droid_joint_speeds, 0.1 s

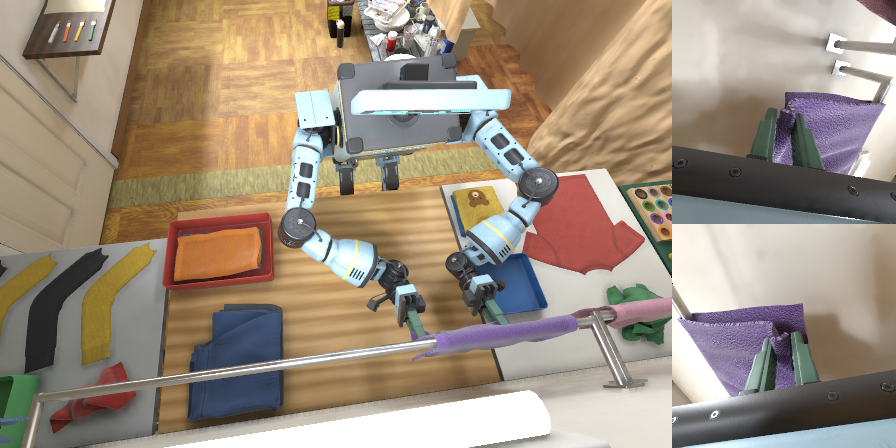R joints 120 21 -105 86 -36 -76 27, 734 -88 1040, 89 2 46, 46 0 -89, 18. L joints 129 21 -121 86 -28 -82 38, 739 122 1026, 89 2 45, -45 -1 89, 17. Torso joints 319. Base. Camera 782 -317 1835, -43 9 -90, 17 99 2

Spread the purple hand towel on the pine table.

[-0.02, -0.01, 0.00, -0.03, -0.02, 0.00, 0.02, 0.89, -0.02, -0.02, 0.00, -0.06, -0.01, 0.02, 0.02, 0.89, 0.000, 0.000, 0.000, 0.00]
